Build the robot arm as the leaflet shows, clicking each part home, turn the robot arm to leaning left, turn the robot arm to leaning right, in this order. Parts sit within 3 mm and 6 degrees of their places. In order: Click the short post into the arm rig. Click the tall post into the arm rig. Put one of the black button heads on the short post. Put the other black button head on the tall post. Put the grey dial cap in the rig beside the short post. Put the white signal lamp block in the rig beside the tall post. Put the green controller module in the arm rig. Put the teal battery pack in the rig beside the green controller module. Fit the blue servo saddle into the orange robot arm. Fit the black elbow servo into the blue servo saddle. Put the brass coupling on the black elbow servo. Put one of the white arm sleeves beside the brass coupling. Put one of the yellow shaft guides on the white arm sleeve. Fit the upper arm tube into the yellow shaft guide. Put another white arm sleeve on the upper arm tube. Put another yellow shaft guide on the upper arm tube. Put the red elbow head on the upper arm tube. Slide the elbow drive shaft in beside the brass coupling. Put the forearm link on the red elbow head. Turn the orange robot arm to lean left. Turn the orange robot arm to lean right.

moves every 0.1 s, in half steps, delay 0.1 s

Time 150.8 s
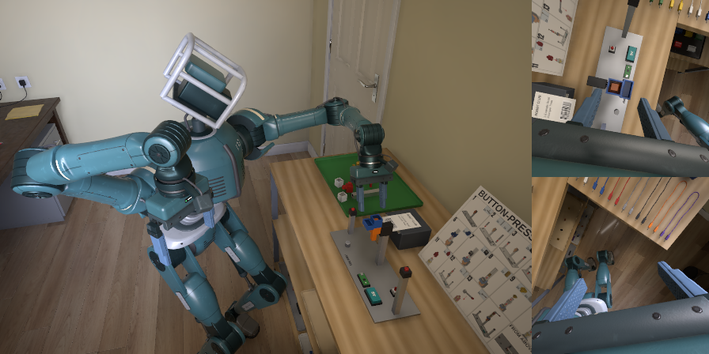C534 R461624378500600500443500418110e391590395 L575671456505594466402498481056e563633548

L507500475 B491508500
L505500474 B490509500
L505500472 B489510500
L505500470 B489510500
L506500469 B489511500
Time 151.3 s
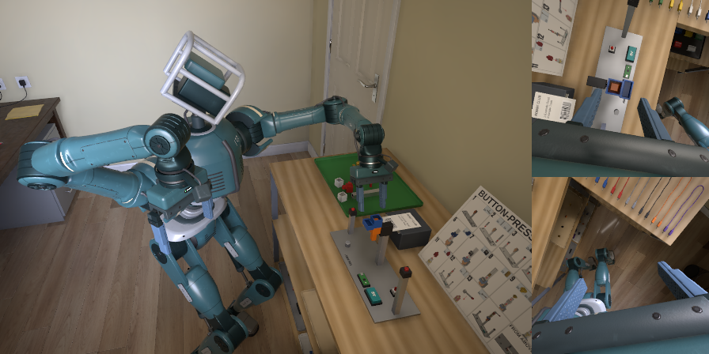C534 R459624385500600500443500418110e389590402 L575671456505594466402498481056e562631548

L506500469 B489511500
L507500471 B489510500
L507500471 B489510500
L505500472 B489510500
L505500474 B490509500
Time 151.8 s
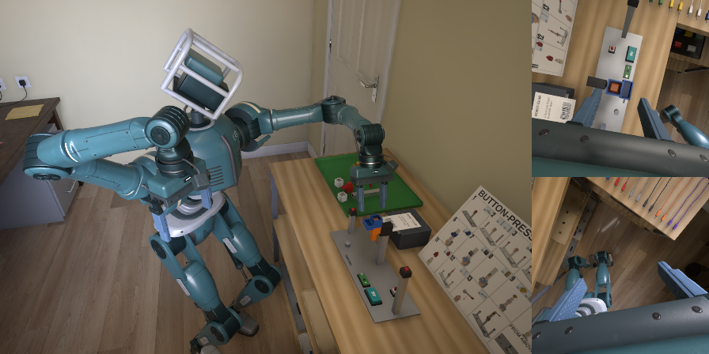C534 R457624393500600500443500418110e388590410 L575671456505594466402498481056e560631547

L504500476 B491508500
L504500478 B493507500
L503500482 B494506500
L504500487 B495505500
L502500490 B496504500
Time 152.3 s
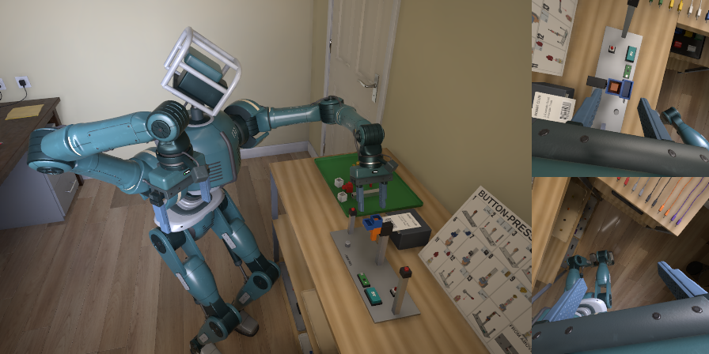C534 R456624399500600500443500418110e386590417 L575671456505594466402498481056e558631547

L501500494
hold
hold
hold
hold
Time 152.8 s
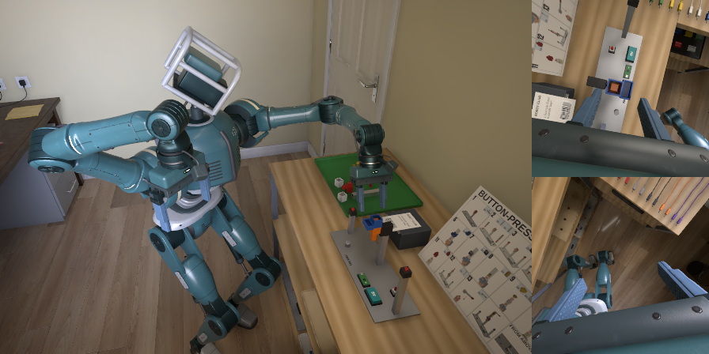C534 R456624400500600500443500418110e386590418 L576671456505594466402498481056e558631547

L508506524500496500500
L517514550500490500490
L527520574498486500500
L531524589498484500500
L531526597498482500500
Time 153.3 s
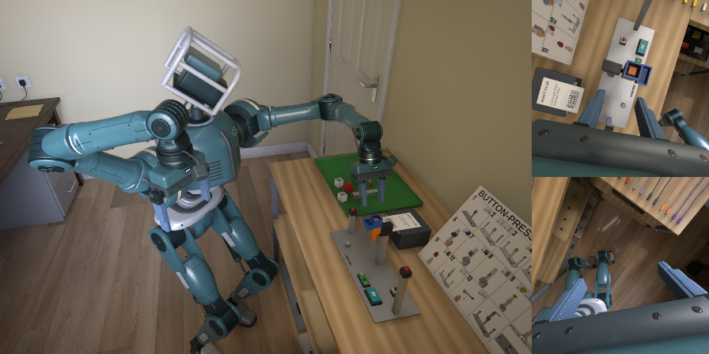C534 R456624400500600500443500418110e386590418 L581675471509593466404498471046e559634562

L531528597500482500500
L533528597500482500500
L534526595498482500500
L533526597498482500500
L533526597500482498500
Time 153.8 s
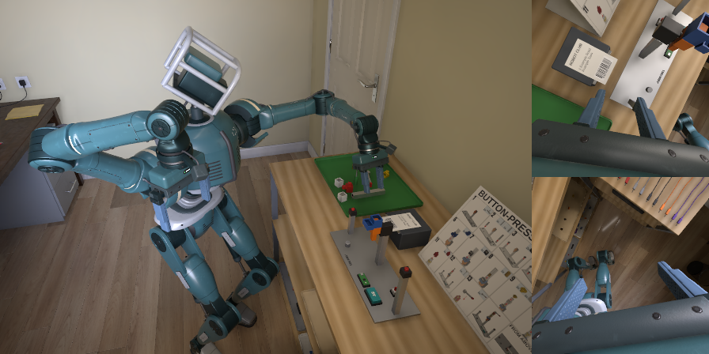C534 R456624400500600500443500418110e386590418 L589682498515593466411498455046e555639586

L535526600500480498500e469506570
L533528597500482500500
L532526595498482500500
L533528597500482500500
L533526597500482498500
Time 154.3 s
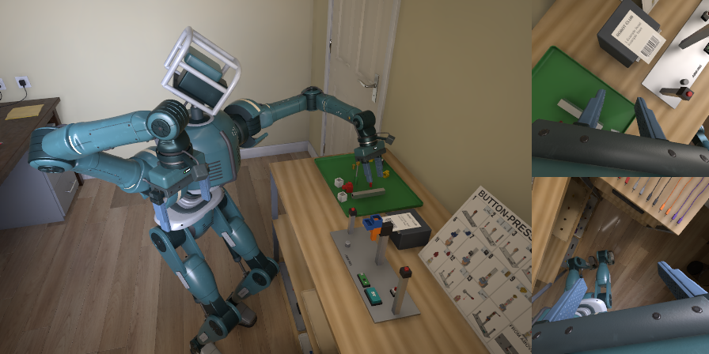C534 R456624400500600500443500418110e386591418 L597689522522592468419499441046e547641601

L535526598500482498500
L533526597498480500500
L533528597498480500500
L533528597500482498500
L535526600500482498500
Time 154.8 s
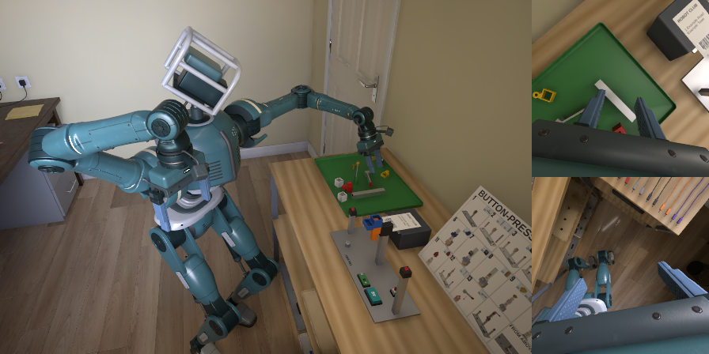C534 R456624400500600500443500418110e386591418 L608697552529592473432499427046e535644616

L533526597500482498500
L533526597500482498500
L533528597500482498500
L533528599500480498500
L533526597498480498500
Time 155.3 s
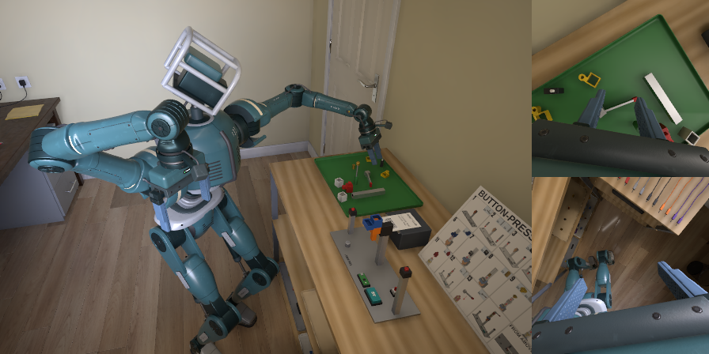C534 R456624400500600500443500418110e386591418 L617704579534591478446500416046e529645620

L533526599498480498500
L534526595500482498500
L531526589500484498500
L525520574500486498500
L517514554500490500500
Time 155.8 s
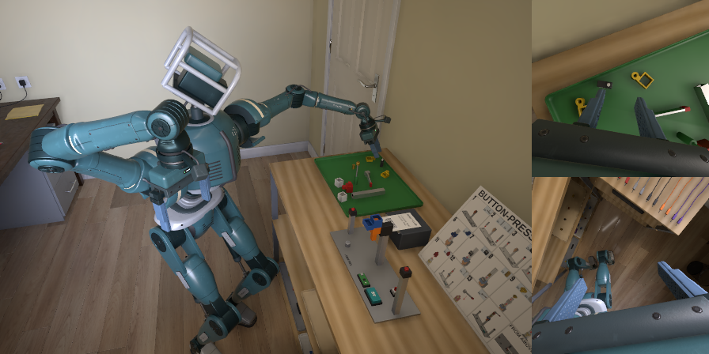C534 R456624400500600500443500418110e386591418 L625711604539590483461500408046e530645620

L509508528500494500500
hold
hold
hold
L511520496502498500500
L520540489
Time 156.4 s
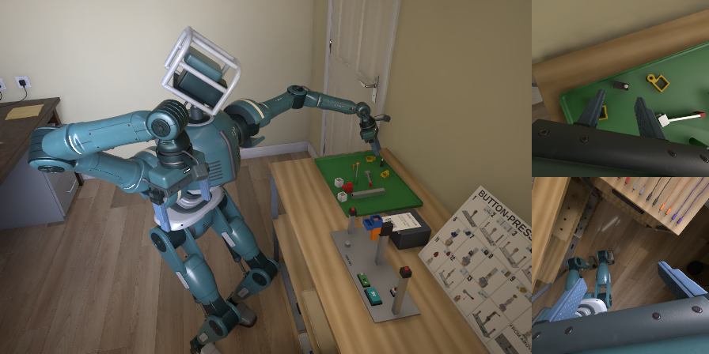C534 R456624400500600500443500418110e386591418 L626712608540590484463500407046e532646618

L519544487
L516536493
L511528496
L509520497
L504510499
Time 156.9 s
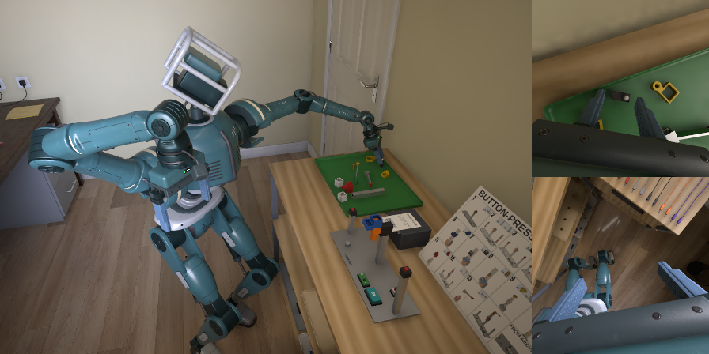C534 R456624400500600500443500418110e386591418 L630722606539591485464500407046e538649613

hold
hold
L500500500500500500460
L500500500500500500460
L500500500500500500460
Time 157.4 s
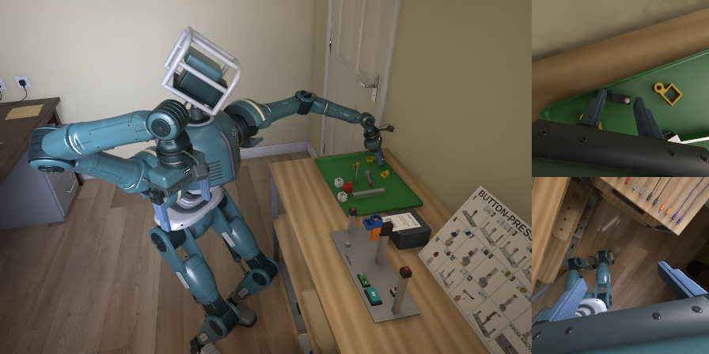C534 R456624400500600500443500418110e386591418 L631723606539591485464500407034e538649612

L500500500500500500466
hold
hold
L500496500
L500480500
L500462500
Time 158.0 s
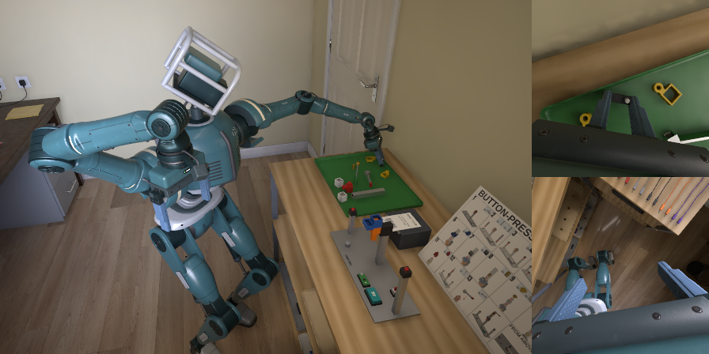C534 R456624400500600500443500418110e386591418 L631721606539591485464501407028e538649613

L500452500
L500454500
L500472500
hold
hold
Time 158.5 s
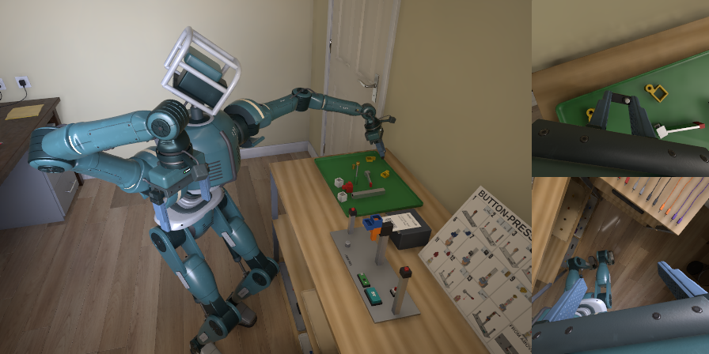C534 R456624400500600500443500418110e386591418 L631713606539591485464500407028e536647615

hold
hold
hold
L500500498
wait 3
L485486481
L469474458
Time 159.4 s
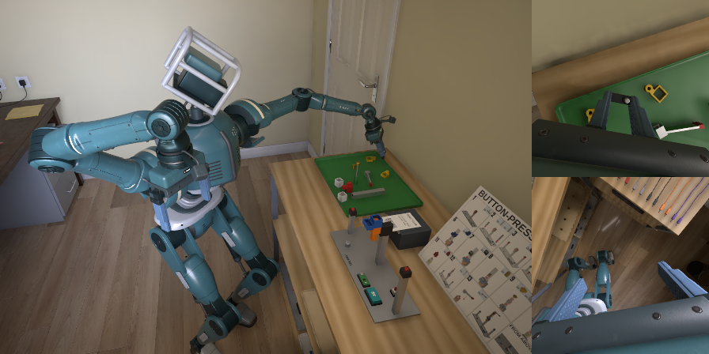C534 R456624400500600500443500418110e386591418 L631712605539591485464500407028e535646616

L456462441
L446456429500500500500
L443452423500498500500
L441450422500494500500
L441452422500492502500
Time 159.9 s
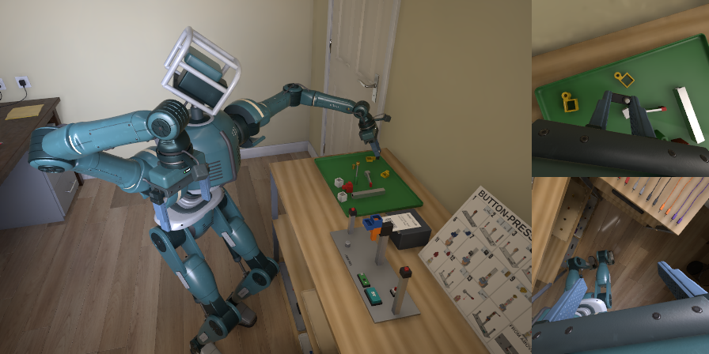C534 R456624400500600500443500418110e386590418 L619702589540590486464501407028e527644622

L441454422500490502500
L441456418498488500500
L444458417498488500500
L445462411500488502500
L447470409500490502500
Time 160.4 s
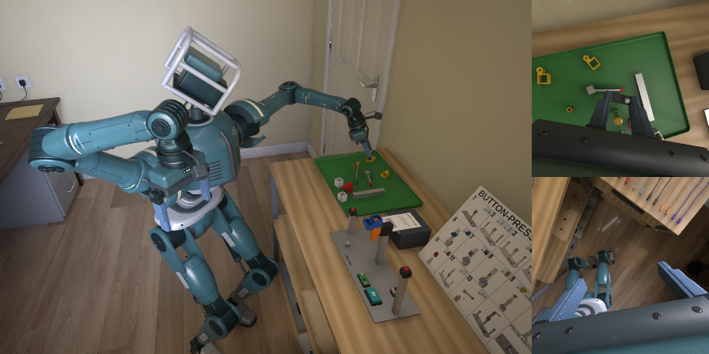C534 R456624400500600500443500418110e386590418 L601689564542590490475501403028e527643622

L452476406500490502500
L454480404500488502500
Re500500500 L454482402500488500500e559496445
L454482404498488500500
L454480402498488500500
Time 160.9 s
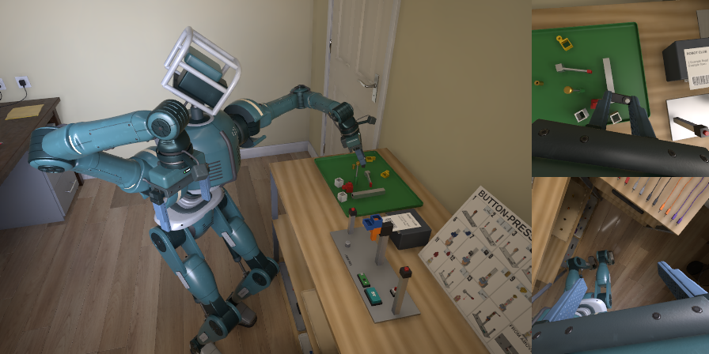C534 R456624400500600500443500418110e386590418 L589683541542591494485501401028e538644613

L454484402500490502500
L453484400500490500500
L454484402500488500500
L454482402498488502500e541484396
L454482402498488502500e532480390
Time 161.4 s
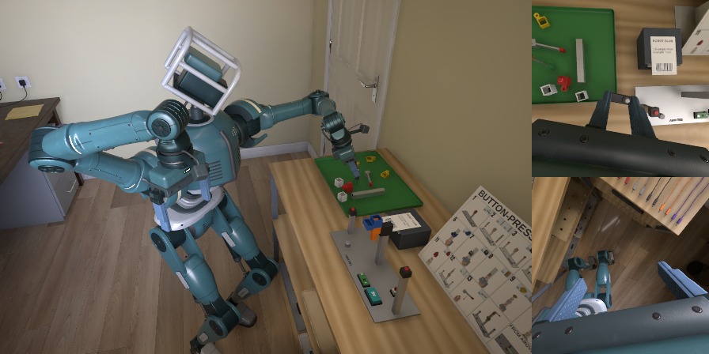C534 R456624400500600500443500418110e386590418 L577678514543590499495501400028e554642588

L454484402500488500500e522468388
L454484402500490500500e509450392
L457482401498490500500e495434391
L465484402498490500500e486444394
L480486399500488500500e481466391
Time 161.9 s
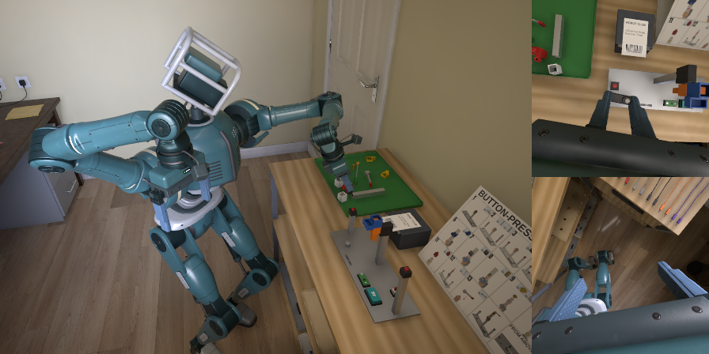C534 R456624400500600500443500418110e386591418 L564673484542591503508500400028e557627552

L495490393500488500500e475484390
L516496397498490500500
L531498404498492500500
L534500423498494500500
L530502446
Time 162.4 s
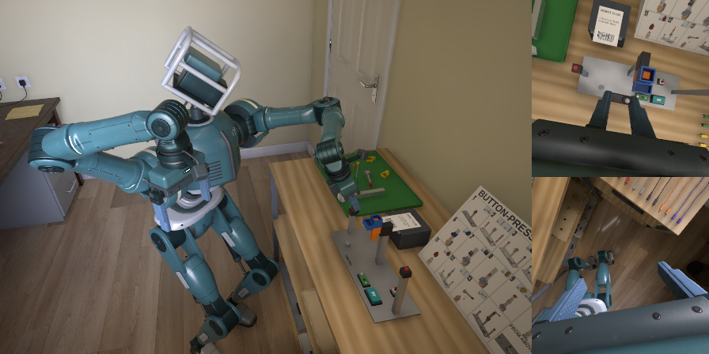C534 R456624400500600500443500418110e386590418 L566671459541591508518501402028e551626529

L519502473
hold
hold
hold
L510504502
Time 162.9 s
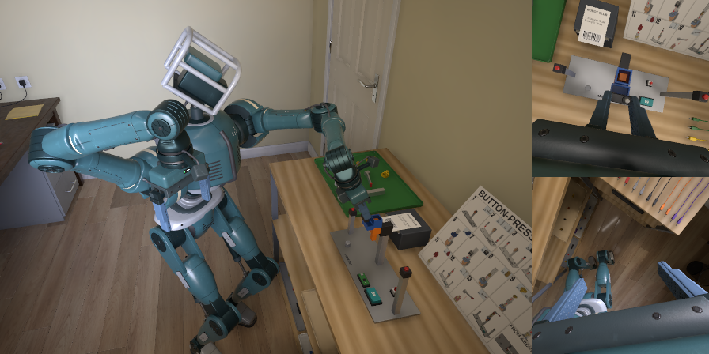C534 R456624400500600500443500418110e386590418 L570671451542591507518500402028e548626522

L518506503502500500500
L517510505
L512512502
L506510501
L502506500
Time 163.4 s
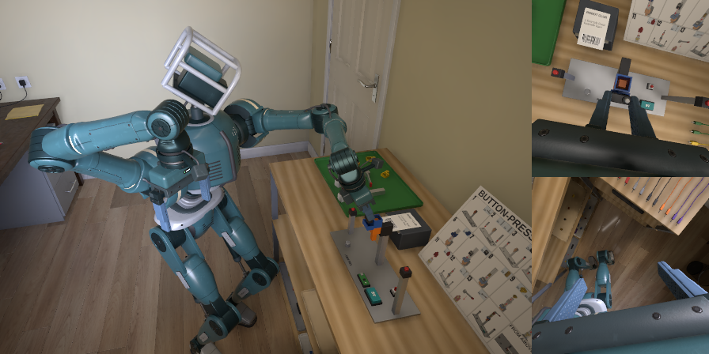C534 R456624400500600500443500418110e386590418 L573673452542591508518501402028e549628522

hold
hold
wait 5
L500504500
L500512500500498502500
L500516500
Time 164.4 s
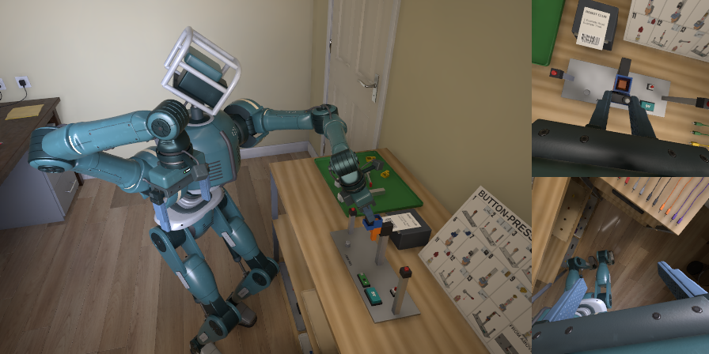C534 R456624400500600500443500418110e386590418 L573674452542591508518500402028e549628523

L500518500
L500526500
L500534500
L502542500
L504526501499500504500
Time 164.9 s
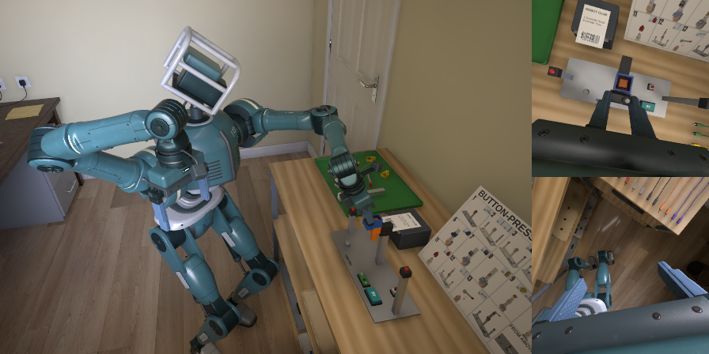C534 R456624400500600500443500418110e386591418 L573678452542591508519500402028e549630523

hold
hold
hold
L502514500502500502500
L502504500
